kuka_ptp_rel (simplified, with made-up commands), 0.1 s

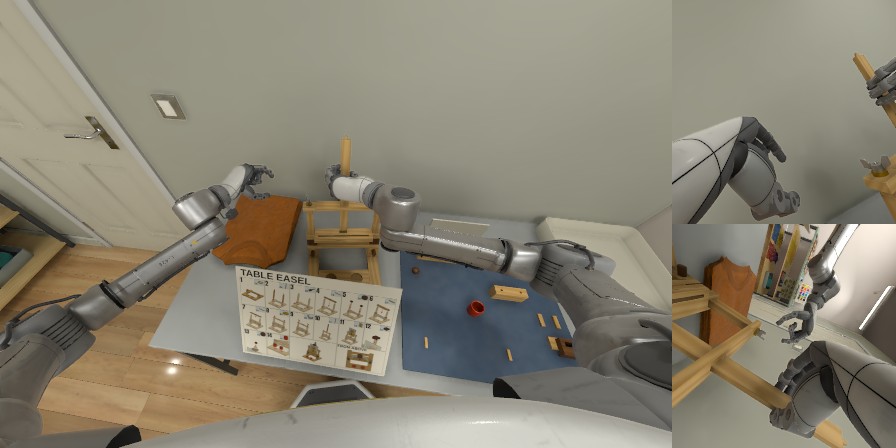R joints 34 45 -60 113 -19 -34 -6, 671 -87 356, 96 -6 -27, 6 100 -1, 21, tips 15 28 134, 25 65 135, 7 65 136, -11 65 131. L joints 29 43 -47 93 7 -8 64, 725 142 293, 41 -56 -72, -75 24 -61, 28, tips 14 -20 134, 16 -82 135, 7 -47 80, -11 -44 71. Torso joints 883. Base. Camera 131 -8 825, 62 -7 -79, -11 -99 0

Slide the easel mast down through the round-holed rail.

R: PTP_REL {A1 -0.36, A2 -0.24, A3 0.13, A4 -0.39, A5 -0.38, A6 0.36, A7 0.01}
R: GRIP(6.2)
L: GRIP(28.4)
